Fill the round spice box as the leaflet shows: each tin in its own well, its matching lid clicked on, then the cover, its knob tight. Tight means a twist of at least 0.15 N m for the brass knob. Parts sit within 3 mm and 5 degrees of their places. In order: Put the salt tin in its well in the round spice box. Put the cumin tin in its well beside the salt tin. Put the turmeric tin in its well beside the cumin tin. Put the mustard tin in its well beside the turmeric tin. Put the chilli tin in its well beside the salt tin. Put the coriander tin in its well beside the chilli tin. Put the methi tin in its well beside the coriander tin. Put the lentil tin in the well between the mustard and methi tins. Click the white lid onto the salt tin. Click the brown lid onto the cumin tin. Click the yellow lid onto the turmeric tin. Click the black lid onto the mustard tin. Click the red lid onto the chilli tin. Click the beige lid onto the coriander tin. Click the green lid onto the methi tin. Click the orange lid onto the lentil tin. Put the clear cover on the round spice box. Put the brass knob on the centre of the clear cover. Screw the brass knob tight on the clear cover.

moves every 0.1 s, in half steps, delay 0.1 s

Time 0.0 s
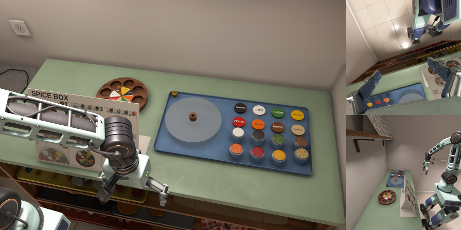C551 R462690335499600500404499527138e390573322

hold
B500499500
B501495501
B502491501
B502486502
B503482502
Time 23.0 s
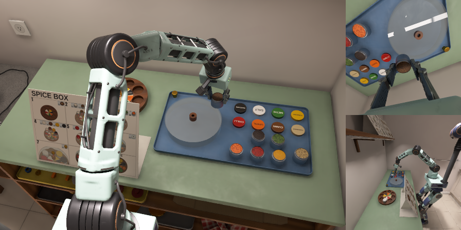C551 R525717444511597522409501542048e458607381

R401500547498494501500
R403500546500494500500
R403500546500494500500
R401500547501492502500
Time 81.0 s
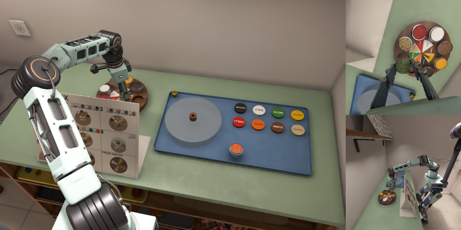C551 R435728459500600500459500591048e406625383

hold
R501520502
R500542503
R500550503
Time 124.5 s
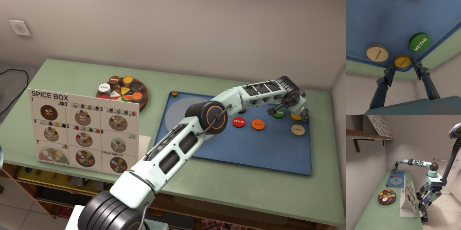C551 R612747444544585530444500583057e512662377

hold
R498498501502500499460
R500500500502500499460
R500500500500500500460
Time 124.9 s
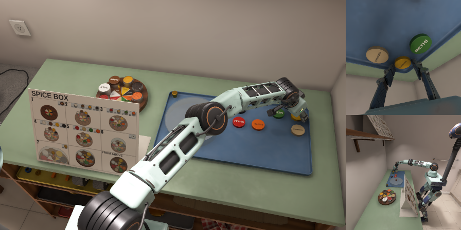C551 R612748444544585530444500583054e511663377

R500500500498500501490
R500500500500500500490
R502500499500500500490
hold
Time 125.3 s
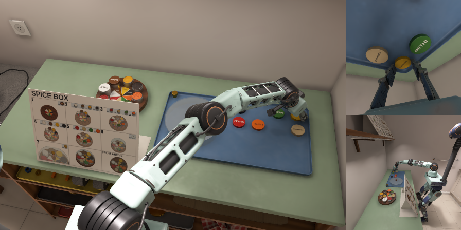C551 R612748444544585530444500583050e511663377

hold
hold
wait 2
R498480501500498500500
R494460502500494500500
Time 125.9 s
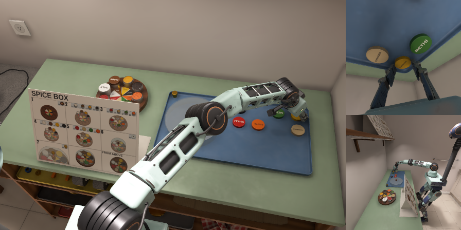C551 R612748444544585530444500583050e512663377

R469444510500486500500
R440442518500476500500
R417450524498470501500
R406462527498468501500
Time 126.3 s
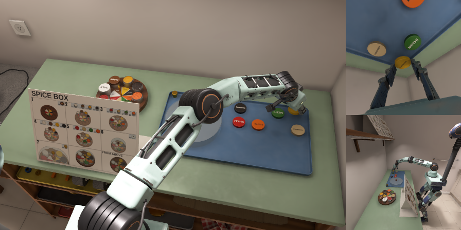C551 R608739446542584534437500578050e507648379

R405474529498468501500e460430502
R402478531498468501500
R402482528498468501500
R402484528498468501500
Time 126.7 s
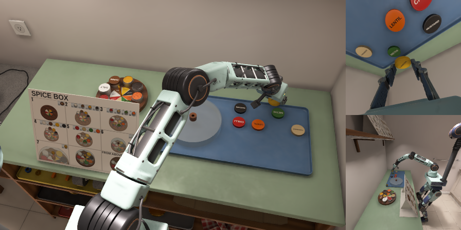C551 R584731453531584544418500558050e498630379

R403486530498468501500
R402490531498468501500
R399492531500468503500
R397490532500468503500
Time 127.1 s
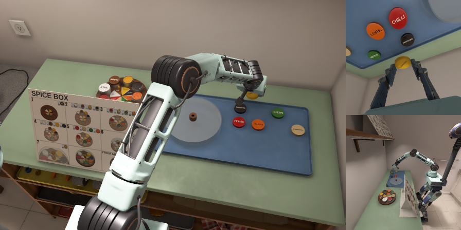C551 R562727459520585549407501536050e493620376

R400492530498468501500e476480499
R400494530498468501500e476484502
R397494532500468500500e480486501
R402496528500468500500e481490502
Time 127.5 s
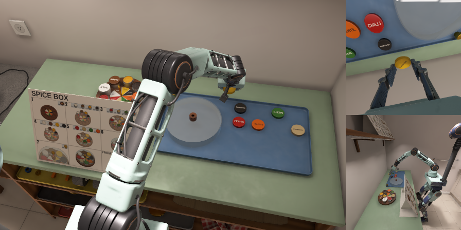C551 R543726465509585552401501516050e488615376

R400496530500468503500e481494505
R399498531500468503500e479498506
R400498530500468500500
R399498531500468500500
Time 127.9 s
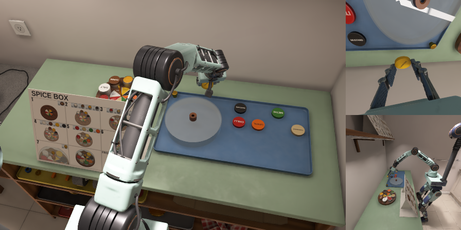C551 R520724472495585553400500491050e483613377

R400498530500468500500
R397502532500468500500
R399502531500468500500
R400500530501468502500
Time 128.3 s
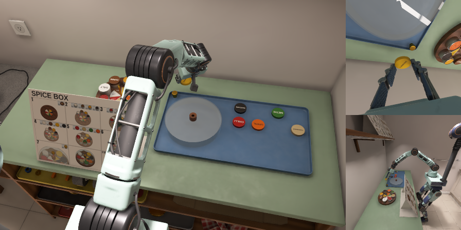C551 R495724479482585550407501464050e478615379

R402502528500468503500
R399504528500468500500e467528527
R398506529500468500500e461530524
R396506531500468500500
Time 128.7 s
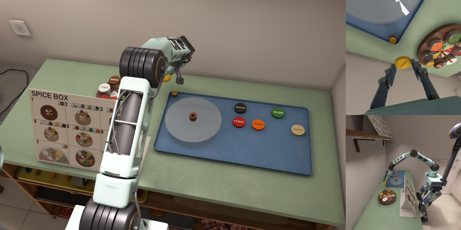C551 R473725486470585543418500443050e472619384

R399508531500468500500
R402510528501470502500
R402512528501470502500
R406516527501470502500
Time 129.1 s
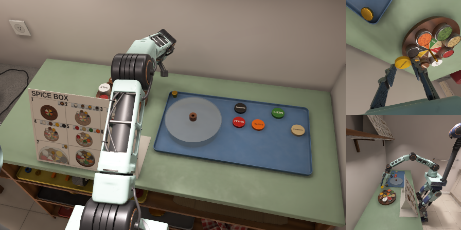C551 R454726491461585536432500426050e465629390

R431522520500478500500
R460524512503486500500
R484514505
hold
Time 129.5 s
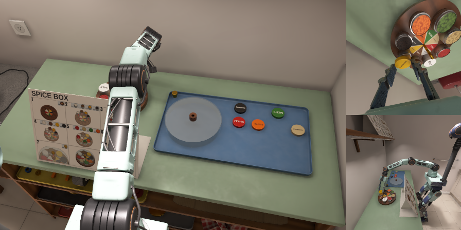C551 R436731496455585527449500414050e460643395

hold
hold
hold
R493510498499500498500
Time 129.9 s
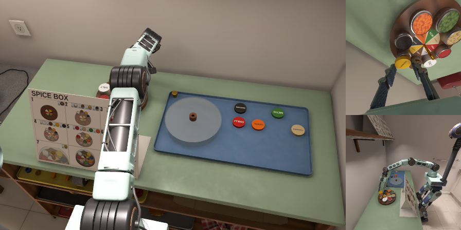C551 R435731497454584528449501414050e460643395

R485520494
R487526497
R496528498
R498528501
